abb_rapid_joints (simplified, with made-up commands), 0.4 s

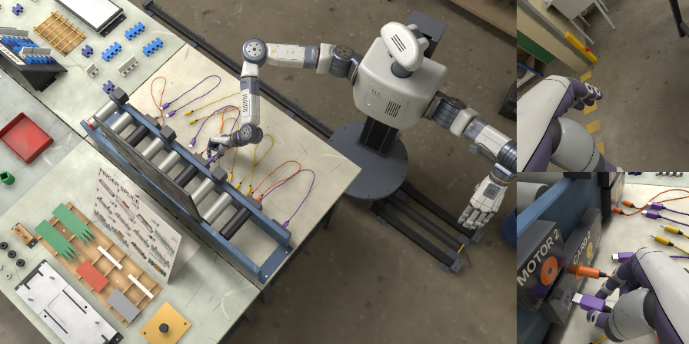R joints 103 66 -116 100 -138 83 -24, 607 -503 56, 60 -11 -79, -18 -98 -1, 4, tips 16 33 124, 16 59 126, 7 45 63, -10 43 56, -22 42 51. L joints 129 66 -72 92 91 -110 26, 451 399 417, 0 0 -100, -100 0 0, 96, tips 15 12 123, 21 -106 124, 4 -106 125, -13 -107 122, -28 -104 102. Torso joints 576. Base. Camera 1171 133 1880, -31 -22 -93, -52 85 -3
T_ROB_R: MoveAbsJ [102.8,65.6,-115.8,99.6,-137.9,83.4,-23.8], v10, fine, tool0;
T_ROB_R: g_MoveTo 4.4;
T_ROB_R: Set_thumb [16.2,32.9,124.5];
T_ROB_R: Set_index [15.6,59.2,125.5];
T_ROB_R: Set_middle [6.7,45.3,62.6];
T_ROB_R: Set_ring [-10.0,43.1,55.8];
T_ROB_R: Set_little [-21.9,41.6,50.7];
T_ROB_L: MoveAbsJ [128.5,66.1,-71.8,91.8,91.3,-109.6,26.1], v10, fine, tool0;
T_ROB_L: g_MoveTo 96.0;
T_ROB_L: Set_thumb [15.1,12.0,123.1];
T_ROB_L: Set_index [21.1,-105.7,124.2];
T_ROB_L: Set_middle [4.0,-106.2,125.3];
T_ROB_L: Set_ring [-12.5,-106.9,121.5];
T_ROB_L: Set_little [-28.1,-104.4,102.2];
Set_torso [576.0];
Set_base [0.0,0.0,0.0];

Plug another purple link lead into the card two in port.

T_ROB_R: MoveAbsJ [103.0,66.8,-116.0,99.8,-139.0,80.4,-27.0], v20, fine, tool0;
T_ROB_R: g_MoveTo 0.0;
T_ROB_R: Set_thumb [16.6,42.4,121.2];
T_ROB_R: Set_index [16.7,49.9,122.5];
T_ROB_R: Set_middle [6.6,44.8,62.8];
T_ROB_R: Set_ring [-10.2,42.8,55.5];
T_ROB_R: Set_little [-21.5,41.4,51.0];
